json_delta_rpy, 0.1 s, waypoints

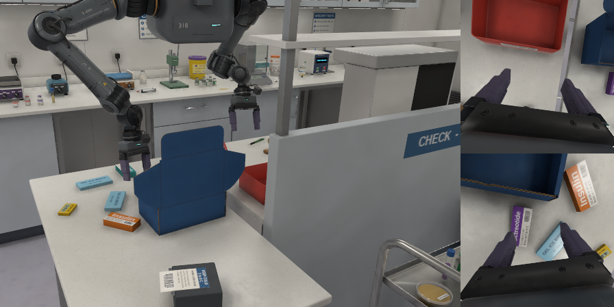R 268 -321 115, 23 1 -97, 42 -90 9, 82. L 237 129 225, 37 -6 -93, 0 -100 7, 94. Base. Camera 1613 -672 725, -82 44 -36, 46 89 3

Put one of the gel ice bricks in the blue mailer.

{"right": {"position": {"x": -16.3, "y": -13.2, "z": -5.9}, "rotation": {"roll": 1.8, "pitch": -1.7, "yaw": -12.4}}, "left": {"position": {"x": -0.4, "y": 0.0, "z": -0.3}}}
